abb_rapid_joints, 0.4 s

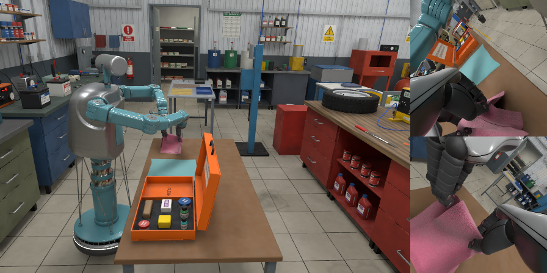R joints 85 7 -82 65 101 -61 -48, 520 72 875, 0 1 -100, -13 99 1, 0, tips 15 35 125, 21 50 126, 4 50 126. L joints 95 44 -96 122 78 -45 -5, 422 59 909, 13 0 -99, -12 99 -2, 0, tips 16 -36 124, 20 -50 124, 5 -47 126. Torso joints 259. Base. Camera 592 -1813 1580, 5 94 -34, 100 -5 3
T_ROB_R: MoveAbsJ [84.8,7.1,-82.4,64.8,101.0,-61.3,-47.9], vmax, fine, tool0;
T_ROB_R: g_MoveTo 0.0;
T_ROB_R: Set_thumb [14.8,35.3,125.4];
T_ROB_R: Set_index [21.3,50.3,125.7];
T_ROB_R: Set_middle [3.5,50.1,125.9];
T_ROB_L: MoveAbsJ [95.2,44.2,-96.1,122.0,78.2,-45.3,-4.9], vmax, fine, tool0;
T_ROB_L: g_MoveTo 0.0;
T_ROB_L: Set_thumb [15.9,-36.0,123.6];
T_ROB_L: Set_index [20.4,-49.7,124.4];
T_ROB_L: Set_middle [4.6,-46.8,125.6];
Set_torso [258.6];
Set_base [0.0,0.0,0.0];

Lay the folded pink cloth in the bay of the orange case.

T_ROB_R: MoveAbsJ [92.0,6.5,-80.1,64.2,105.0,-66.8,-45.3], vmax, fine, tool0;
T_ROB_R: g_MoveTo 0.4;
T_ROB_R: Set_thumb [17.1,55.9,118.5];
T_ROB_R: Set_index [19.5,37.3,121.0];
T_ROB_R: Set_middle [4.2,44.3,123.1];
T_ROB_L: MoveAbsJ [100.2,44.5,-92.7,122.0,86.0,-49.2,-6.4], vmax, fine, tool0;
T_ROB_L: Set_thumb [16.9,-49.5,118.8];
T_ROB_L: Set_index [19.9,-42.9,121.6];
T_ROB_L: Set_middle [5.0,-40.8,122.6];
Set_base [0.2,0.0,0.0];
